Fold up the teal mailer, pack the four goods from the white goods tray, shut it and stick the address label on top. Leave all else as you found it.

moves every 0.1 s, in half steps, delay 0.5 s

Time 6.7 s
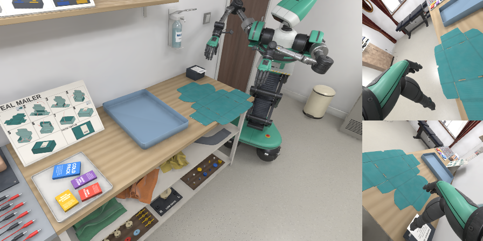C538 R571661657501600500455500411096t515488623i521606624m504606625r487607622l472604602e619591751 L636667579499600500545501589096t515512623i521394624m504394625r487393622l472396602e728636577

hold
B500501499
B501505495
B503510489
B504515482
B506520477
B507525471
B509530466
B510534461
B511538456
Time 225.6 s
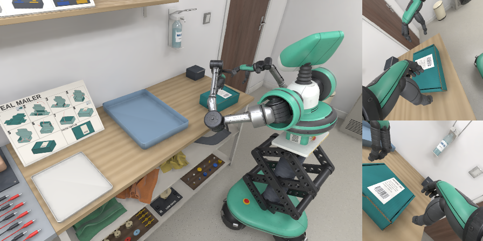C538 R611677602474595517417469546073t515503624i522590626m504591626r487591622l473588610e707696584 L567676558496600498456497410072t515497624i521410625m504410625r487409621l473408608e552675470

R513492507498492496500 L483494486
hold
L500500502
hold
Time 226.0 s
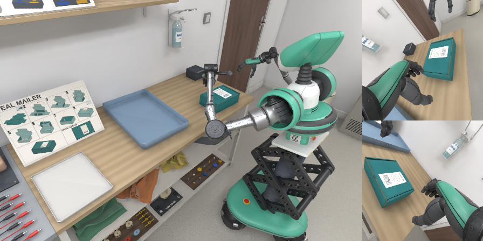C538 R624670608482598506405481526074t515502624i522591626m504591626r488591622l473591609e712688589 L551670546501600509488509401072t515497624i521410625m504410625r487409621l473408608e550674451

hold
R500500496
hold
hold
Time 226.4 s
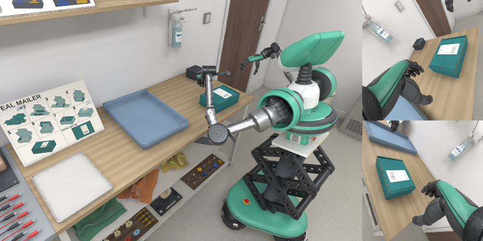C538 R628668610486599502402486517074t515502624i521591626m504591626r488591622l473591609e712685591 L546667541501599513500513401072t515497624i521410625m504410625r487409621l473408608e551673444

hold
hold
hold
hold
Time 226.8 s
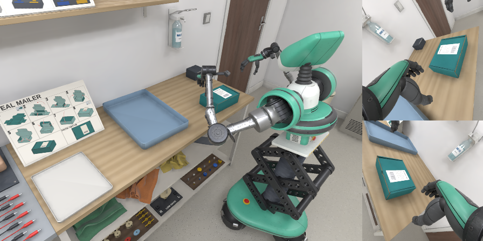C538 R628668610486599502402486517074t515502624i521591626m504591626r488591622l473591609e712685591 L545667541501599512500512401072t515497624i521410625m504410625r487409621l473408608e551673445

hold
hold
hold
hold
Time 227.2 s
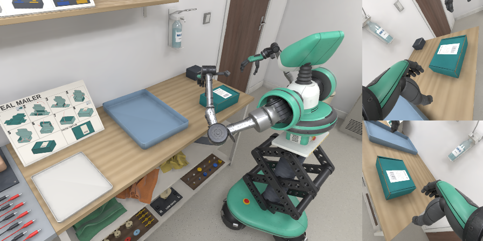C538 R628668610486599502402486517074t515502624i521591626m504591626r488591622l473591609e712685591 L545667541501599512500512401072t515497624i521410625m504410625r487409621l473408608e551673445

hold
hold
hold
hold
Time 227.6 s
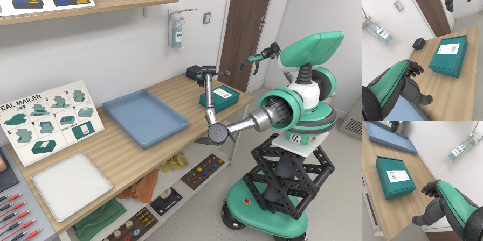C538 R628668610486599502402486517074t515502624i521591626m504591626r488591622l473591609e712685591 L546667541501599512500512401072t515497624i521410625m504410625r487409621l473408608e551673445

done
